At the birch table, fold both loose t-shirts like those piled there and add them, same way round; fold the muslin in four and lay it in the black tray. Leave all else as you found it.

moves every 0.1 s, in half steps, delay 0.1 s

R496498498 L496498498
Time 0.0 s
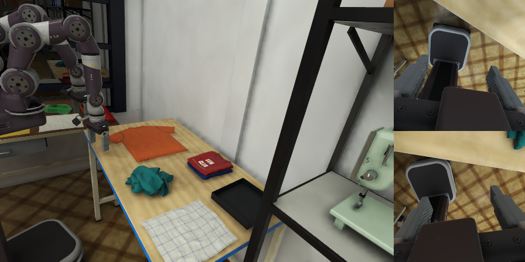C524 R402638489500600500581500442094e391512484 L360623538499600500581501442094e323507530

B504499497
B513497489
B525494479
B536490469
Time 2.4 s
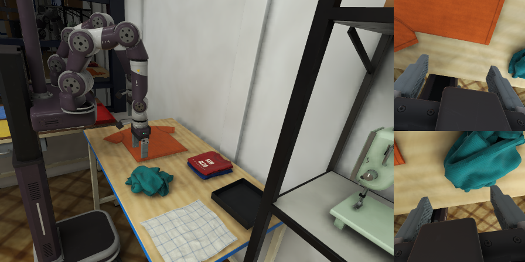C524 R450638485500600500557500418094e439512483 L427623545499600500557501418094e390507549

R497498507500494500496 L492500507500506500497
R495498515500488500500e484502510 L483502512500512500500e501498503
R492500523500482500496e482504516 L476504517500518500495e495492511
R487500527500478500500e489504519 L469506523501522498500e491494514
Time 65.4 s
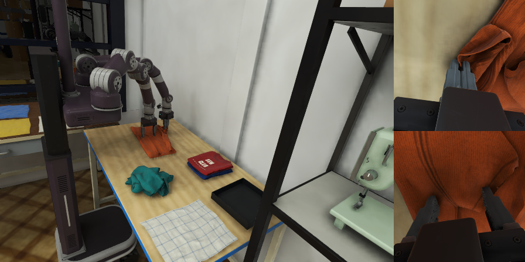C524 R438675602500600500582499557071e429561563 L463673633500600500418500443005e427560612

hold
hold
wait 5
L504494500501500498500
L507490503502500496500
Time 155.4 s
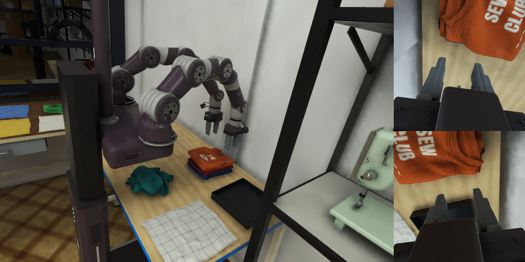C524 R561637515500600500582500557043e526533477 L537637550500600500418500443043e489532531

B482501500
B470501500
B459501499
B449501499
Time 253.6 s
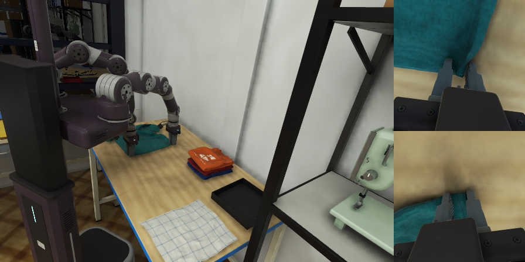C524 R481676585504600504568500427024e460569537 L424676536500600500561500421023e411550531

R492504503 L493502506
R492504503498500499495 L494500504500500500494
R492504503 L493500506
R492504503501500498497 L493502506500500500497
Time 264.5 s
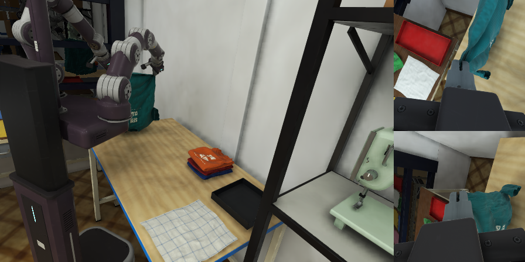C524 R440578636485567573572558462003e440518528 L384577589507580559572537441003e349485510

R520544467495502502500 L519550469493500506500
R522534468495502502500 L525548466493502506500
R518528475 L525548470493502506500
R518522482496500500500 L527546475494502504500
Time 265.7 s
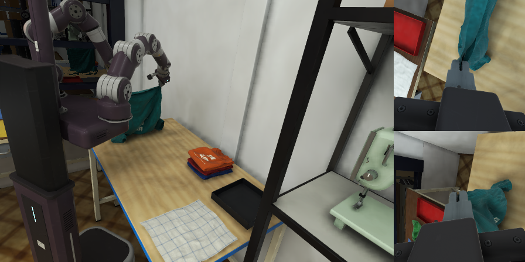C524 R452592629487572568571555456003e445522528 L400605578499588548567536435003e369498524

L501500498500500500500
hold
hold
L499498497
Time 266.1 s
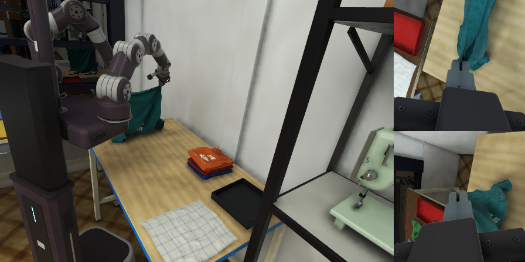C524 R452592629487572568571555456003e446522528 L401605578499588547567536435003e370498524

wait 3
R499498497
hold
R501498498 L501498498
R512496503501502498500 L511498505
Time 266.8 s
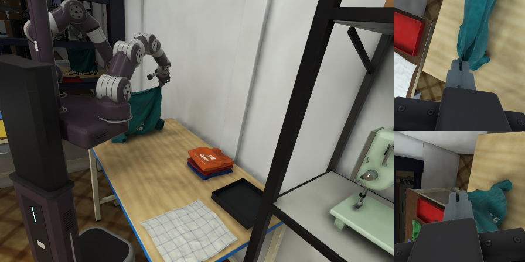C524 R452592629487572568571555456003e446522528 L401605578499588547567536435003e370498524

R524494509502502496500 L523496511497500501500
R537492515503500495500 L536496517
R546492520503500493500 L543494521498502499500
R546492520504502491500 L545494521498502499500
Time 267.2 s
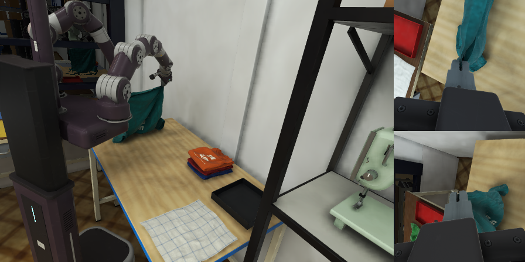C524 R457591631489572569572553456003e448524529 L406605581499589546567535434003e373499527

R546490520506502492500 L545494521498500499500
R544490519506502492500 L545494521498500499500
R542490518506500492500 L542494522498502499500
R539492516503500493500 L535494519498502499500
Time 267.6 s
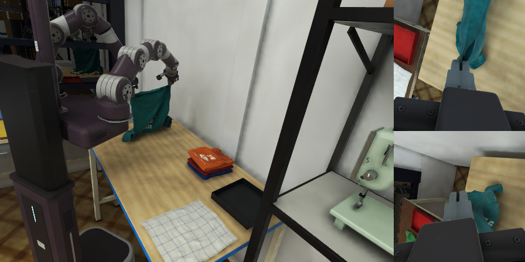C524 R467590636494570571575550457003e452529532 L416604586499590544567534433003e380501531

R530494512503502495500 L527494513
R514496504 L514496507500500500500
R503496499
hold
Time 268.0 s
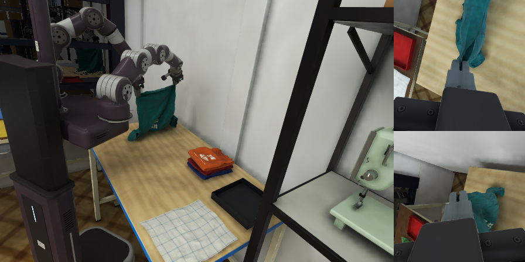C524 R474589640497569573577548458003e454533533 L423604589499590543566533433003e383503534

L497498496
hold
hold
hold
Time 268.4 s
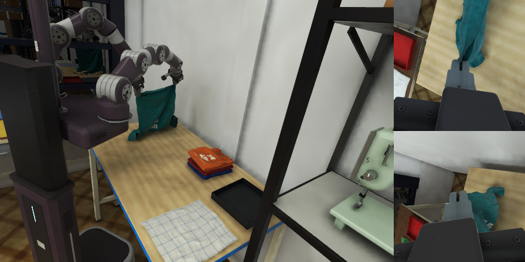C524 R474589639497569573577548458003e454533533 L423604589499590543566533433003e383503534

hold
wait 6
R497500496
R501504494 L497500496
R502512490498500499500 L495502496
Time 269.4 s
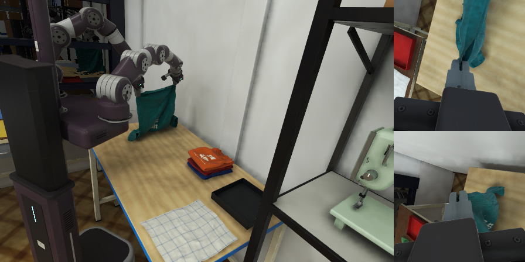C524 R474589639497569573577548458003e454533533 L423604589499590543566533433003e383503534

R502520486497500501500 L494502493499500502500
R502528481495502502500 L492506489
R501534479495502502500 L491508487
R501540474495502502500 L489510481497500501500
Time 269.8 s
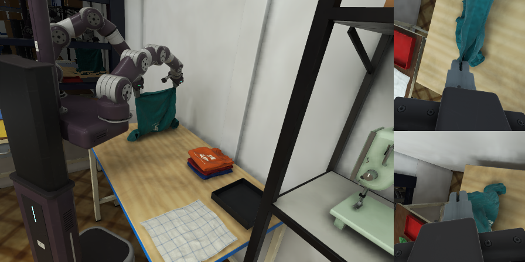C524 R475594637497570571576548456003e455533533 L422605588498590543566533433003e383503533

R498544468494502504500 L485514475496500503500
R491542463491500505500 L481516471
R484542459490500506500 L479516466498500504500
R482540458490502506500 L480518459496500505500
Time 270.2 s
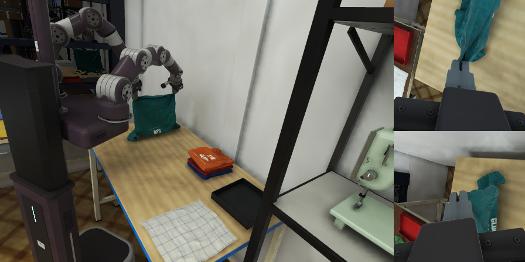C524 R475604631496574567574547453003e455534531 L419608583497591541566533432003e383503532

R482540458490502506500 L482520458496500505500
R490540460490500506500 L489524462
R500538462491500505500 L499526469496500503500
R507538466492502503500 L508526469496500503500
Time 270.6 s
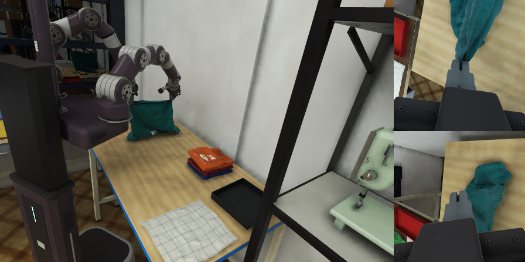C524 R472613622493578562572547449003e455533530 L415613575494592540565534431003e384504529

R514536467493502501500 L512530466496502503500
R515534463493502501500 L515532465495502502500
R517534459493502501500 L515534463495500502500
R520534458493502501500 L519538460495500502500
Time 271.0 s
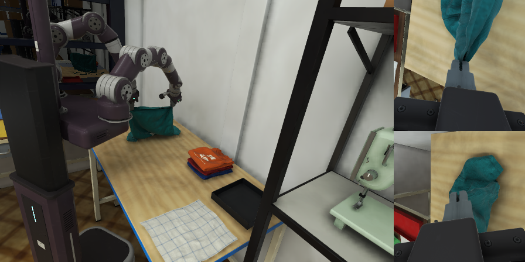C524 R475622615492581557570546445003e458535528 L418620568492593537563533430003e389508528

R520534458493502501500 L522540459
R520534458494502499500 L522540459497500501500
R521534457494502499500 L522540459495502502500
R520534458493502501500 L522540459495502502500
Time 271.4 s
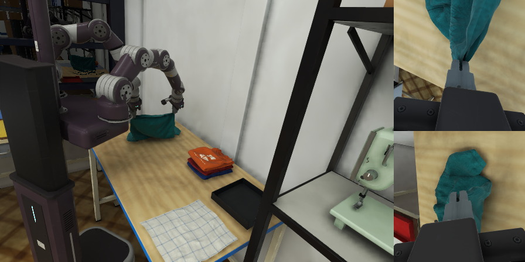C524 R480630606492584553569543442003e461537526 L423629559490593534563532429003e396515526

R522534459493502501500 L522540459495500502500
R521534461493502501500 L521540461
R521536461491502500500 L520538463496500500500
R520536463491502500500 L522536464496502500500
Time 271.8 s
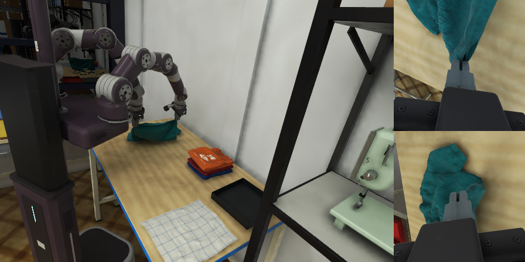C524 R485638597492587549568541439003e465540524 L428638551488594531562532428003e403522523

R521536466494502499500 L522536464496502500500
R520536463492500498500 L521538466494500499500
R522536464492502498500 L521538466494500499500
R519536465491502500500 L519536465496500500500
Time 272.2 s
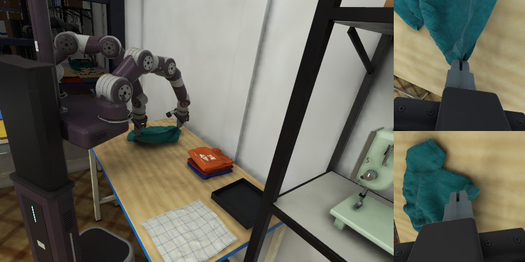C524 R490647589492589544568537436003e469545523 L433647543488595528562529427003e409530519

R519536465491502500500 L521536466496500500500
R521536466494502499500 L521538466494502499500
R521536466494502499500 L521538466494502499500
R519536465492502498500 L521538466496500500500
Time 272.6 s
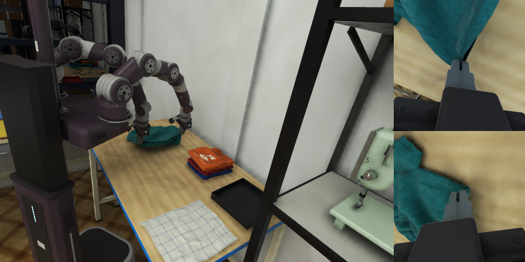C524 R495655582492592539566534433003e473550522 L438656535487596525561527426002e414538516

R519536465492500498500 L519538465496500500500
R519538465492500498500 L521536466494500499500
R520536467492502498500 L520536467494500499500
R518532471494502499500 L516532470
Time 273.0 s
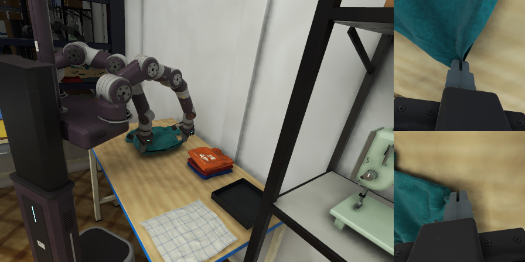C524 R500664574493594533566529431003e477556521 L443665528486597521561525425002e418548512

R515530474494502499500 L516528472496502498500
R510522478494502499500 L513522477
R507516481 L508518484497500501500
R503510488498500499500 L505512489
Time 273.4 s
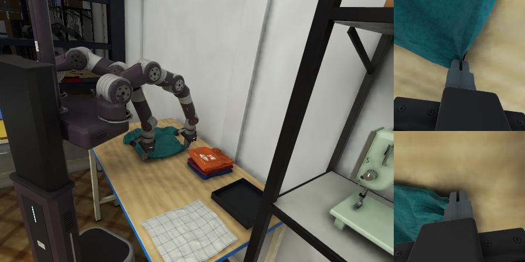C524 R504671568493596529565526429003e480561519 L447671522486597519561523424002e420555509

R502506492 L502506492498500499500
hold
R498498499
hold
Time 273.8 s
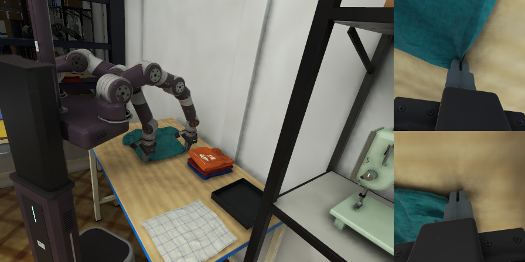C524 R505673567493596528565525429003e480563519 L448673520486597518561523424002e420557508

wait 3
L497498501
R497496501
hold
hold
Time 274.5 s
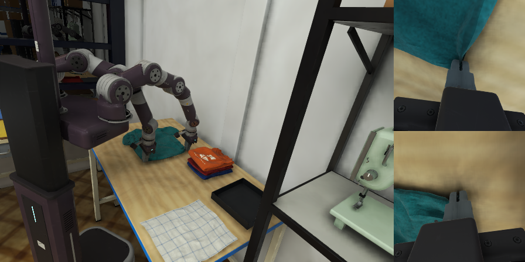C524 R505673567493596528565525429003e480563519 L448673521486597518561523424002e420557508

R496498498
hold
R496498498500500500510 L498500499500500500510
R498502499 L498504499
R499504497500500500509 L498504499500500500509
R500500496 L500500496
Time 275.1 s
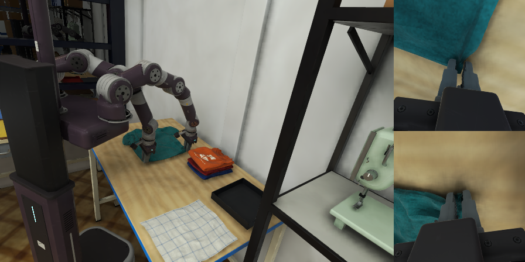C524 R505674567493596528565525429013e480563519 L448674521486597518561523424012e420558508

R502492492500500500504 L502494492501500498504
R502486490 L502486490
R503476488 L502476490
R502468487 L503468493
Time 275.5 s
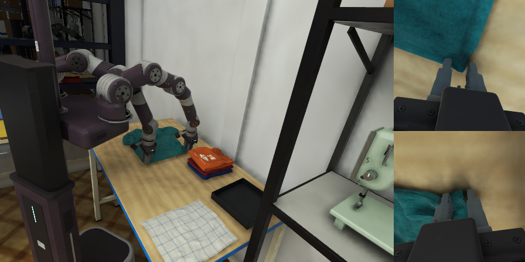C524 R506673566493596528565525429026e481562518 L449673519486597518561523424026e420557507

R499458488500500500504 L503458495500500500504
R495450491 L500450496
R494444493 L499444497
R494440495 L497440501
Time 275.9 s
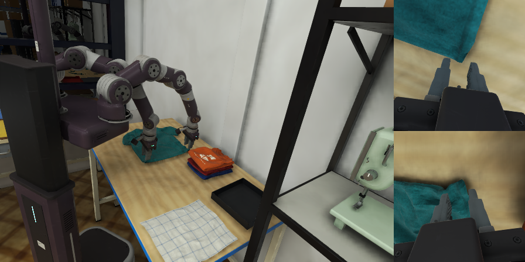C524 R506664563493596528565526429030e481554516 L450664518486597518561522424030e419550507

R495452497 L496452503
R496478498 L497478501
R498494499500500500503 L498496499500500500503
hold
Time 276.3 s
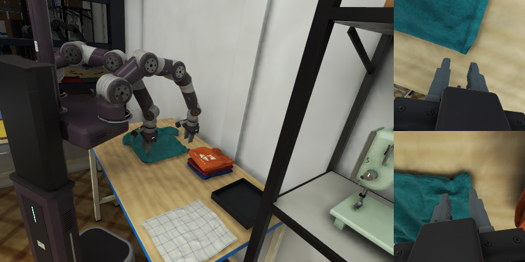C524 R505655563493596528565525429030e480545515 L450655518486597518561523424030e418542507

hold
hold
hold
hold
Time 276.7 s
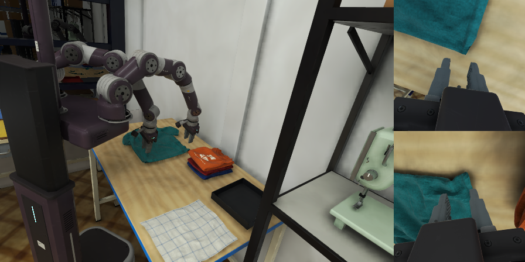C524 R506655563493596528565526429033e480545515 L450655518486597518561523424030e418542507

hold
hold
R495498497498498499500 L496498500
R493498497498496499500 L492498503
R489498495501490498500 L487498505498502499500
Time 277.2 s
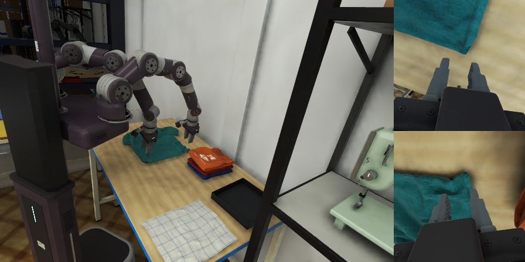C524 R505655562493596527566525429033e480545515 L450655518486597518561523424033e418542507

R485498490499486497500 L481498507
R479498488499482497500 L476498509498502499500
R476498486500476496500 L471498510498502499500
R473500483498472495500 L467498513496504498500
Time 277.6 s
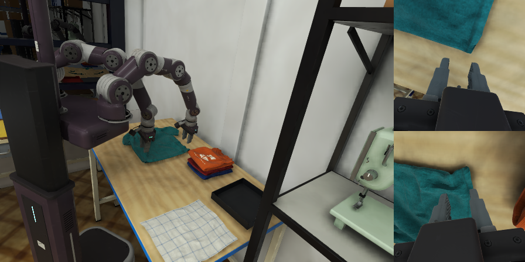C524 R503655561492596526573524436033e479544515 L446655520487598517560521423033e417540508

R471498482498472495500 L463498513496504498500
R469498481498470495500 L464498514498504499500
R471498482498470495500 L464498514498504499500
R472500480497470496500 L465498512496504498500
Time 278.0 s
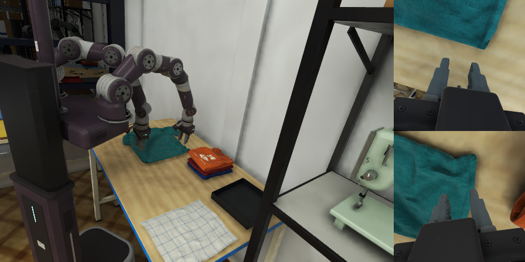C524 R497656557491597523586520453033e476542515 L439655523489598515558519421033e414536511

R470500479497470496500 L465500512
R471498482498470495500 L464500514499502497500
R471500482498472495500 L463498513497504496500
R469500481500472496500 L463498513496504498500
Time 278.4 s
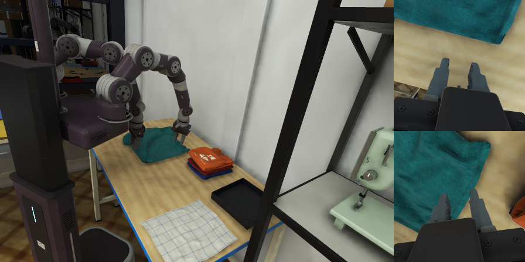C524 R491656553489598519595516475033e474540514 L432655526491599513556516419033e411534515

R471498482500470496500 L464498514498504499500
R472498480497470496500 L464500514498504499500
R472500480497470496500 L464500514498504499500
R472500480498470495500 L465498512496504498500
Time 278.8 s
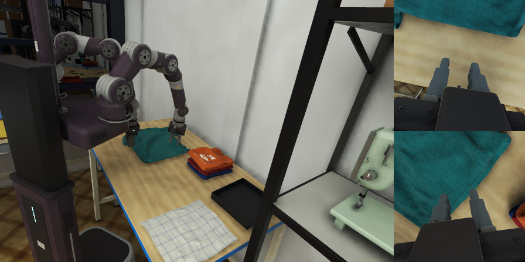C524 R485656549489598516599512497033e470539514 L424655530492599511554513417033e408532519

R471498482498472495500 L463498513496502498500
R469500481498472495500 L464498514499504497500
R473500483498470495500 L464500514499504497500
R472498480498470495500 L464498514498502499500
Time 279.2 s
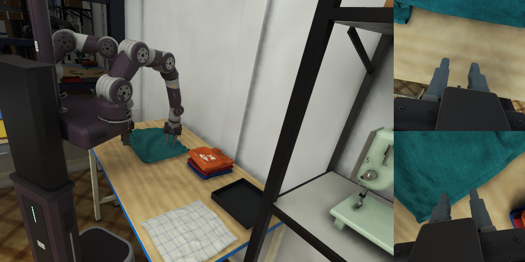C524 R479657545489599512598508519033e467537513 L417655533494599509552511415033e404530523

R472498480498470495500 L463498513498504499500
R472500480497470496500 L464500514496504498500
R472500480497470496500 L464500514496504498503
R473500483498472495500 L464498514
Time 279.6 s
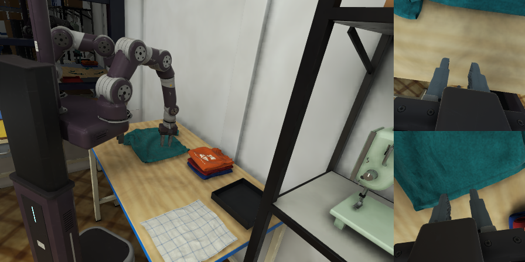C524 R473657541491599508591505541033e463536513 L409655536496600507549508413033e399529527

R471500482498472495500 L464498514498502499500
R472498480500470496500 L464498514498504499500
R474498481500470496500 L464498514499504497500
R474500481498472495500 L465500512497504496500
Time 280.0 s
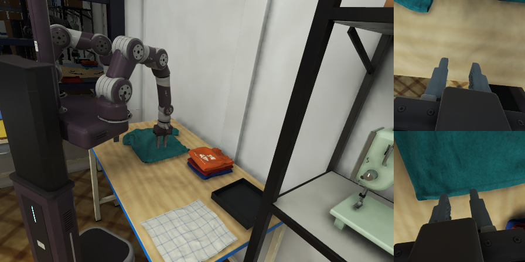C524 R467657537493600505579502561033e459534513 L402655540497600505547505412036e393529531

R471500482497470496500 L465500512
R473500483497470496500 L464498514498504499500
R475500482498472495500 L464498514498504499500
R475500482498474495500 L467500513498502499500
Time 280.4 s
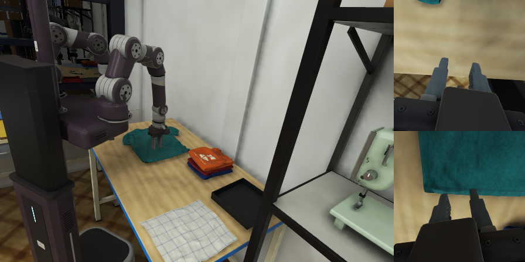C524 R461657533496600502563501577033e455533514 L394655543499600502545502410036e386529535

R476498484499476497500 L471498510498502499500
R482498487499478497500 L476498509498504499500
R485498489499484497500 L481498507
R490500493499490497500 L487500505
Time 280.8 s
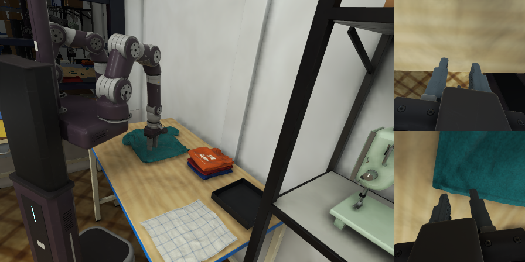C524 R457657530499600501547500588033e451532515 L388655546501600500542500409036e381528539

R493500497500494500500 L490500502
R495500496500498500500
R499498497
hold
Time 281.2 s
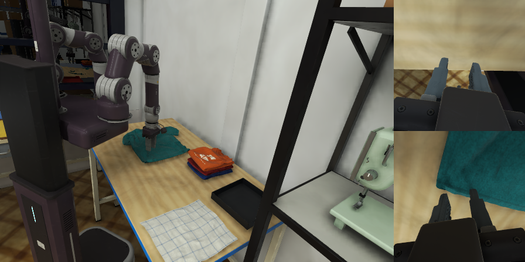C524 R455658529500600500543500590033e450532516 L386655546500600500542500409036e379529540

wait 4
R501500498
hold
hold
hold
B501502496
